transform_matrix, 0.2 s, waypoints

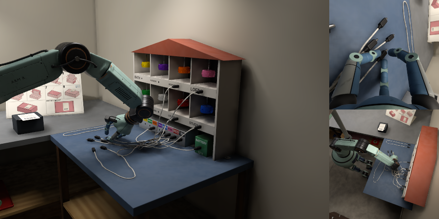R 522 159 19, -29 70 -65, 68 63 38, 20, tips 0 -17 146, 17 10 147, -15 10 147. Base. Camera -17 -975 454, 58 78 -24, 80 -59 1
matrix: -0.677 0.675 -0.293 0.522 0.325 0.631 0.704 0.159 0.660 0.382 -0.647 0.019; gripper: 0.020; thumb: 0.000 -0.017 0.146; index: 0.017 0.010 0.147; middle: -0.015 0.010 0.147
base: 0.000 0.000 0.000

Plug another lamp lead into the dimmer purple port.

matrix: -0.678 0.675 -0.291 0.523 0.326 0.631 0.704 0.159 0.659 0.382 -0.648 0.017; gripper: 0.000; thumb: 0.000 0.003 0.139; index: 0.013 0.008 0.147; middle: 0.003 -0.002 0.137
